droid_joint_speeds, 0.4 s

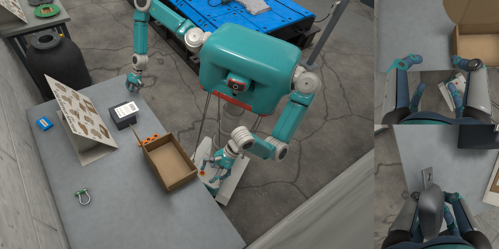R joints 56 114 -116 124 24 -23 142, 234 -581 893, 35 -17 -92, 26 -93 27, 0, tips 0 -5 118, 4 0 117, 0 5 118, -5 0 119. L joints 42 7 -16 105 23 -108 145, 519 100 1038, 43 -24 -87, 21 -91 36, 73, tips 0 43 123, 44 0 123, 0 -43 123, -43 0 123. Torso joints 527. Base. Camera 965 198 1953, -53 -28 -80, -52 85 5

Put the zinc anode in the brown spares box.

[-0.02, 0.24, 0.28, 0.20, 0.60, -0.12, -0.57, 1.00, 0.000, -0.003, 0.003, 0.000, 0.000, -0.002, 0.000, 0.000, -0.005, -0.002, 0.000, 0.003, 0.00, 0.00, 0.00, 0.00, 0.00, 0.00, 0.00, 0.42, 0.000, 0.000, 0.000, 0.000, 0.000, 0.000, 0.000, 0.000, 0.000, 0.000, 0.000, 0.000, 0.000, 0.000, 0.000, 0.000]
